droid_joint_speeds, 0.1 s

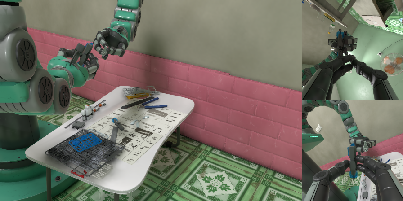R joints 30 34 9 17 40 33 -56, 418 -225 595, -3 100 0, 87 3 -50, 12, tips 0 -15 146, 12 14 147, -12 16 147. L joints -32 33 22 22 81 32 113, 464 -166 603, 4 -100 0, 86 3 -50, 0, tips 0 6 145, 12 -7 147, -12 -7 146. Camera 705 -923 835, -13 88 -45, 99 15 0

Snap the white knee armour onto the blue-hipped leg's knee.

[0.00, 0.00, 0.00, 0.00, 0.00, 0.00, 0.00, 1.00, 0.000, 0.000, 0.000, 0.000, 0.000, 0.000, 0.000, 0.000, 0.000, -0.10, 0.00, 0.07, 0.06, -0.06, 0.00, -0.53, 1.00, 0.000, 0.000, 0.000, 0.000, 0.000, 0.000, 0.000, 0.000, 0.000]
